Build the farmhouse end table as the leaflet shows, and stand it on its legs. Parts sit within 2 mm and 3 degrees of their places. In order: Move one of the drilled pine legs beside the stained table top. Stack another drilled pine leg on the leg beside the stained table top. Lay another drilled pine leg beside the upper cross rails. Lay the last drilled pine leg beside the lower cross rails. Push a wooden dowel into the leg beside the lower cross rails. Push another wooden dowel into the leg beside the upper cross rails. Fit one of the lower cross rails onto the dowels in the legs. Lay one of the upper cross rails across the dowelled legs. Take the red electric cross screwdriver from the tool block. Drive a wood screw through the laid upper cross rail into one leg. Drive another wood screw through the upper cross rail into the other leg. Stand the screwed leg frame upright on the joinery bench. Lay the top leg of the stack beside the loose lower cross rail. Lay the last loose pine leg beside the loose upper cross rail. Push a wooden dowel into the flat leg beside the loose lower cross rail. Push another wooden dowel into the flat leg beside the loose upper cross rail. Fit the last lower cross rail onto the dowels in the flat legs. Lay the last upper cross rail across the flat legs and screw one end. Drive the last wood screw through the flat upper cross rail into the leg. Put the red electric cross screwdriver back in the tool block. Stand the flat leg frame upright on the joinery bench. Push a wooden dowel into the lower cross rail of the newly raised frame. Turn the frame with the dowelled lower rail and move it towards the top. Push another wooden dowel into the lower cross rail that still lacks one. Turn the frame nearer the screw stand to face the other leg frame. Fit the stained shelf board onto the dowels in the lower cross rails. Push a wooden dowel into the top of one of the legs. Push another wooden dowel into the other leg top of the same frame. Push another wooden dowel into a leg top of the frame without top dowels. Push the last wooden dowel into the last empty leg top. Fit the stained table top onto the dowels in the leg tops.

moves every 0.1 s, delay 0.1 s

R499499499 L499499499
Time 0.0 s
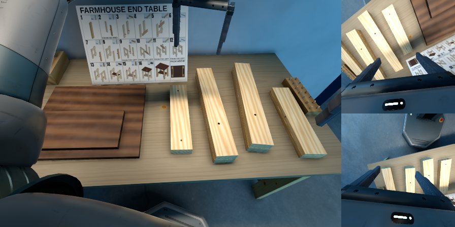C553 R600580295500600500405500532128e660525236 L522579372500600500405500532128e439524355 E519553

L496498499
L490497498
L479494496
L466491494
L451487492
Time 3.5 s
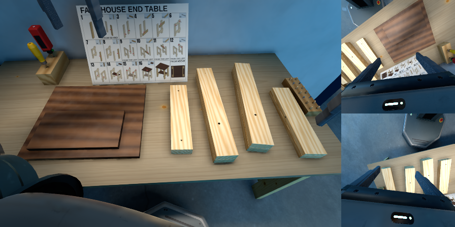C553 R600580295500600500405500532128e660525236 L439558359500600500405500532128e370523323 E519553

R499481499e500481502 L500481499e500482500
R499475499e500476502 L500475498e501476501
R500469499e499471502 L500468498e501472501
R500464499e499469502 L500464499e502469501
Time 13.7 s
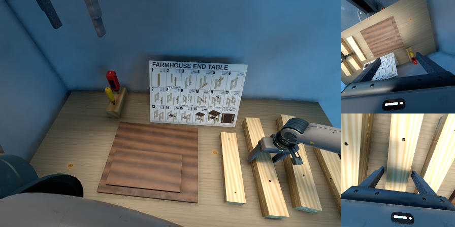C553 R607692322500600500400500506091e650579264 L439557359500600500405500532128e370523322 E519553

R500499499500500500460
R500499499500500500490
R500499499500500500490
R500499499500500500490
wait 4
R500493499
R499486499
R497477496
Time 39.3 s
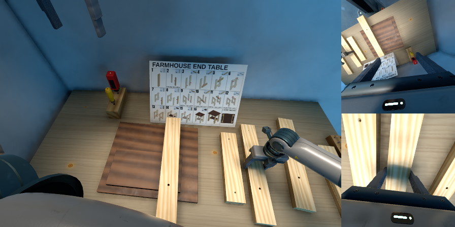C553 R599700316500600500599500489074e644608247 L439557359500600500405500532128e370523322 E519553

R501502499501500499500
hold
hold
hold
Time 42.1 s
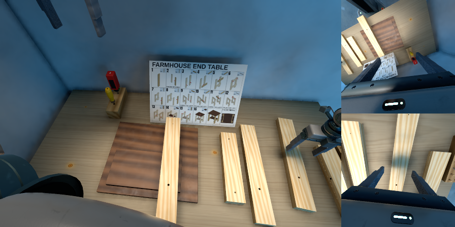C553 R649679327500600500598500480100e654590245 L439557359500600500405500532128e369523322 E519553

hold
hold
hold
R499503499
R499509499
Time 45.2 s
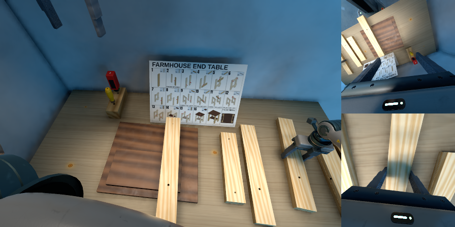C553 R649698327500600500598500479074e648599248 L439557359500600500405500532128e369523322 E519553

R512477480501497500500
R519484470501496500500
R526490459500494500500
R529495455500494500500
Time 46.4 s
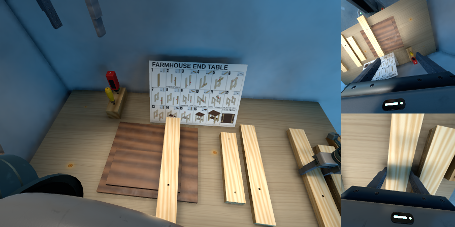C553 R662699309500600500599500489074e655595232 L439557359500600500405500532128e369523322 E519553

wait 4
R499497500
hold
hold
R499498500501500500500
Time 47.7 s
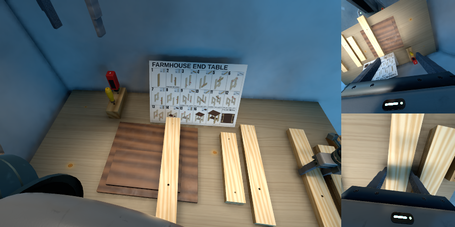C553 R662700309500600501599500489074e655595232 L439557359500600500405500532128e369523322 E519553

hold
hold
hold
R500499500501500500520
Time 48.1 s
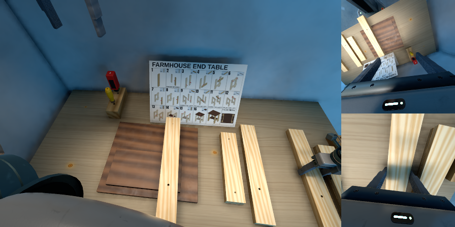C553 R662701309500600500599500489074e655595232 L439557359500600500405500532128e369523322 E519553

hold
hold
hold
R499499499
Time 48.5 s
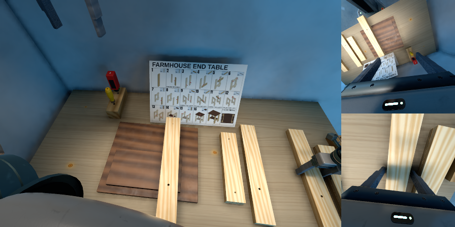C553 R662701309500600501599500489094e655595232 L439557359500600500405500532128e370523322 E519553

R499494499
R499487499
R501475499
R504467499501500500500
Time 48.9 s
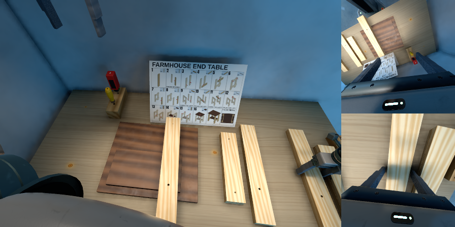C553 R662698309500600501599500489094e656594231 L439557359500600500405500532128e369523322 E519553

R512465498504499499500
R522468497507499499500
R535472496511499499500
R547474495515499499460
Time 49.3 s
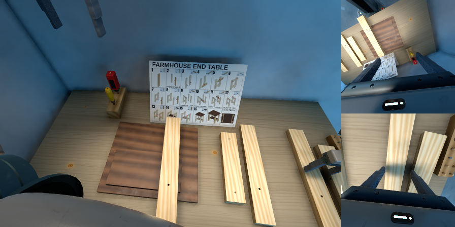C553 R668688309501600507599500490094e659588225 L439557359500600500405500532128e370523322 E519553

R556477495518499499460
R562479494520499498460
R565483495521498498461
R565487494521498498500
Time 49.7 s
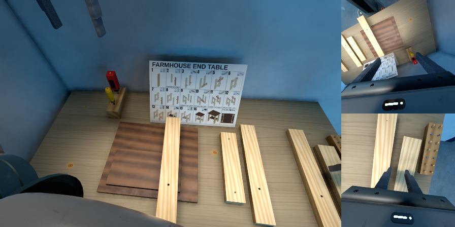C553 R685681308502597526600501491019e661583215 L439557359500600500405500532128e369523323 E519553

R563491495520498498500
R558494495519499498500
R547496496515499498500
R534498496511500498500
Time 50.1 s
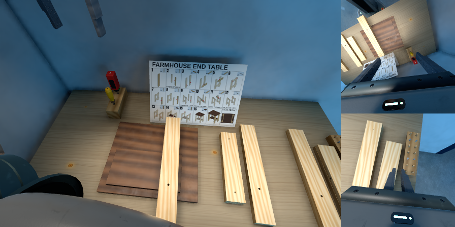C553 R704680306502589545600501493019e661583210 L439557359500600500405500532128e369523323 E519553

R519498498507500498500
hold
R503498499
hold
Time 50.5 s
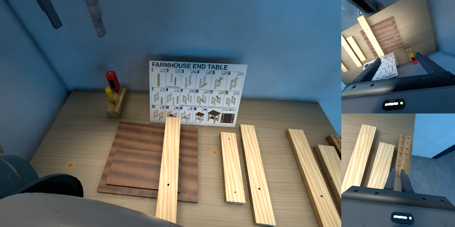C553 R709679306503586550600500493019e660585210 L439557359500600500405500532128e369523323 E519553

hold
R499499499
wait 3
R498499499
hold
hold
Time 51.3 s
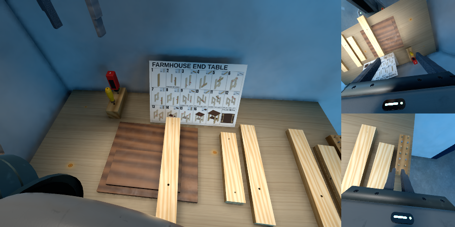C553 R709680306503586550600500493019e660585210 L439557359500600500405500532128e369523323 E519553

hold
R500504503
R500510507
R500518511
R501523513
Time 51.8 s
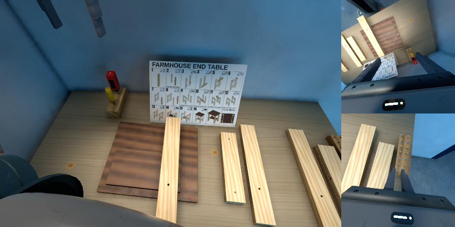C553 R709681307503586550600500493019e660587212 L439557359500600500405500532128e369523323 E519553

R500524511
R500521507500500500500
R500513502
hold
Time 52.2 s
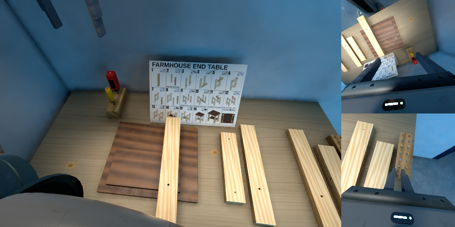C553 R709689310503586550600500493019e657593218 L439557359500600500405500532128e369523322 E519553

hold
R499500499500500500481
hold
hold
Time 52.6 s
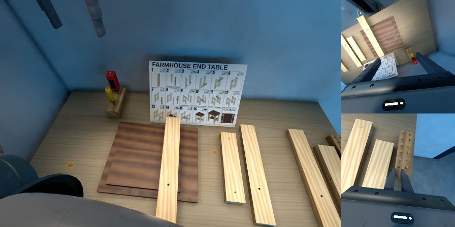C553 R709690310503586550600500493006e657594219 L439557359500600500405500532128e369523323 E519553

hold
hold
hold
R499494500
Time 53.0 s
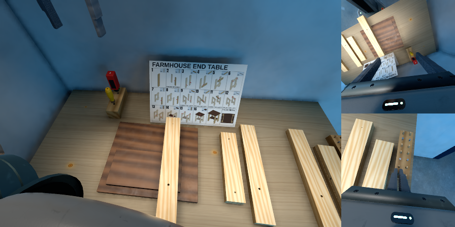C553 R709690310503586550600501493006e657594219 L439557359500600500405500532128e369523323 E519553

R499488500
R499481500
R499477499
R497474497
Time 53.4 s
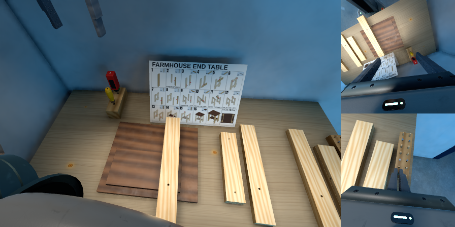C553 R709687310503587550600500493006e658591217 L439557359500600500405500532128e369523323 E519553

R492474494
R484478489
R474484482
R463488474
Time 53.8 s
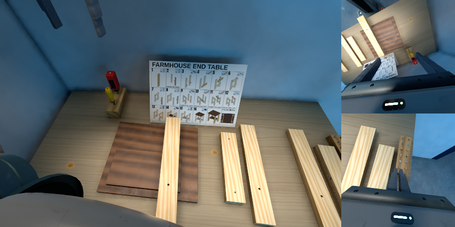C553 R707680309503587550600500493006e661584210 L439557359500600500405500532128e369523323 E519553

R454491467
R448494463
R445497462
R444503462
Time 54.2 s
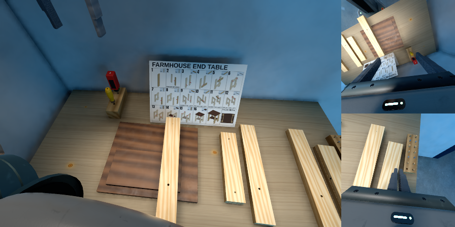C553 R694677299504586550600499493006e662574197 L439557359500600500405500532128e369523323 E519553

R444507463
R447510465
R452511468
R462509474
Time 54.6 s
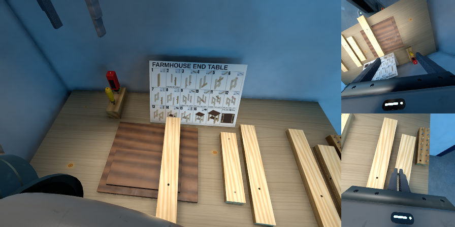C553 R678680288504586550600500493006e662566189 L439557359500600500405500532128e370523323 E519553

R472507482
R483503489
hold
hold
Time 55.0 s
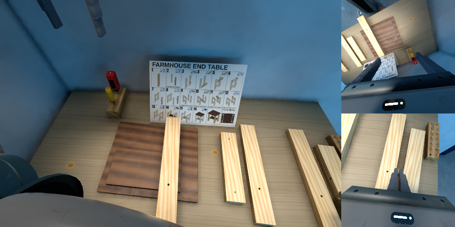C553 R669682283503586550600500493006e662564188 L439557359500600500405500532128e370523323 E519553

hold
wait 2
R495500501
R491502503
R483504506
